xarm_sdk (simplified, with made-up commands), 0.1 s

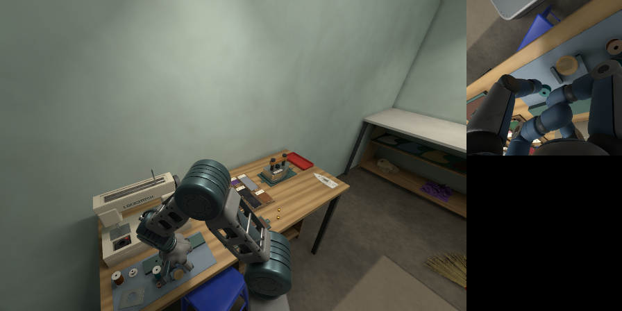R 457 108 67, 9 -25 -96, 95 31 1, 16, tips 0 -18 158, 21 0 125, 0 17 157, 23 0 98. Base. Camera 20 123 803, 75 -38 -54, -45 -89 0
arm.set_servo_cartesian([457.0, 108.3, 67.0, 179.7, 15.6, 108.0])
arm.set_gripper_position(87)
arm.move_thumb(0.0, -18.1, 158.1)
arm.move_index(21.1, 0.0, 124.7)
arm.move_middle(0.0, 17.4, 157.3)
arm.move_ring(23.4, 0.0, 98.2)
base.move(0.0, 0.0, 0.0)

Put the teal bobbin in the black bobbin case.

arm.set_servo_cartesian([482.8, 149.5, 92.1, 179.9, 14.5, 118.5])
arm.set_gripper_position(8)
arm.move_thumb(0.0, -16.2, 156.4)
arm.move_index(21.4, 0.0, 125.1)
arm.move_middle(0.0, 14.3, 156.0)
arm.move_ring(23.5, 0.0, 98.1)
